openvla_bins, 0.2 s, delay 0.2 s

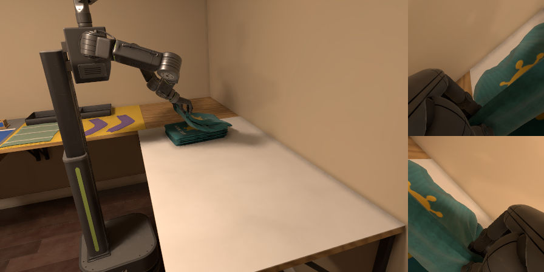R -94 -131 1503, 23 87 44, 89 -37 28, 2, tips 11 28 105, 18 42 105, 5 44 105, -11 41 103, -23 40 92. L -169 -192 1663, 23 87 44, -88 37 -28, 2, tips 14 -28 105, 18 -42 106, 5 -42 106, -11 -40 103, -23 -40 91. Base. Camera 601, -5 -93 -37

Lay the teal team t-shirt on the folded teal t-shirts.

122 135 128 126 127 131 0 128 128 128 128 128 128 128 128 128 128 128 128 128 128 128 123 135 129 127 127 131 1 128 128 128 128 128 128 128 128 128 128 128 128 128 128 128 128 128 128
